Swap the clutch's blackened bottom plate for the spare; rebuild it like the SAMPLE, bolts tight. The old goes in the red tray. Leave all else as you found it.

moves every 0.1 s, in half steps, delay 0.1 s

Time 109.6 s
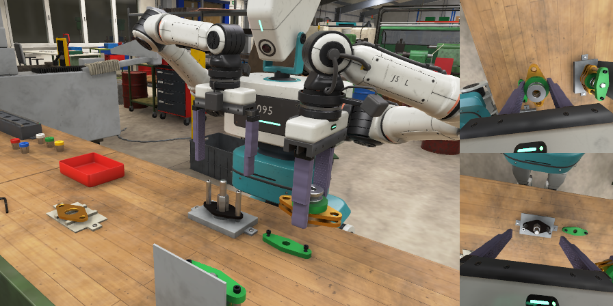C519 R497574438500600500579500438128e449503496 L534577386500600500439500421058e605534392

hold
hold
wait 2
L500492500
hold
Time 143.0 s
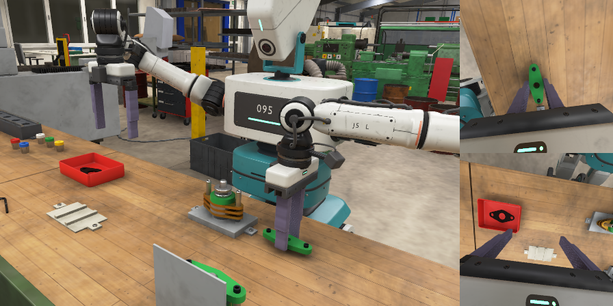C519 R426566476500600500579500439128e420521548 L530604412500600500438500421037e602539390

L499402501e491462508
L494404506e486460508
L480422516e467460506
L464444529e450460506
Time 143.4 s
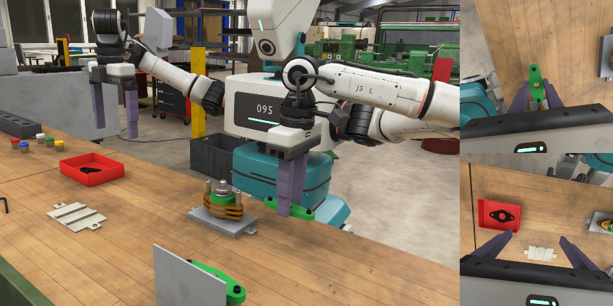C519 R426566476500600500579500439128e420521548 L530584412500600500438500421037e601531392

L444468542
L428486555
L421498562
L419500563e406474517
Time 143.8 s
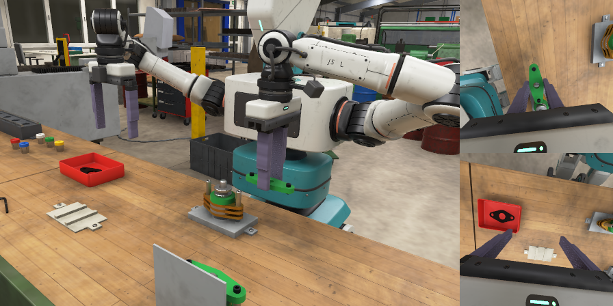C519 R426566476500600500579500439128e420521548 L518576421500600500438500421037e586524393

L422500560e410474525
L428500555e419480528
L444504542
L465510527
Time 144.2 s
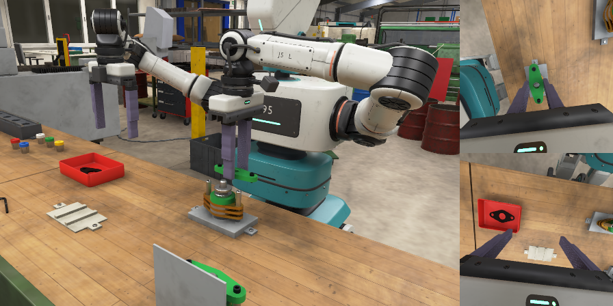C519 R426566476500600500579500439128e420521548 L502577434501600500438500421037e566518398

L484518512
L496520504
L499514501500500500500
hold
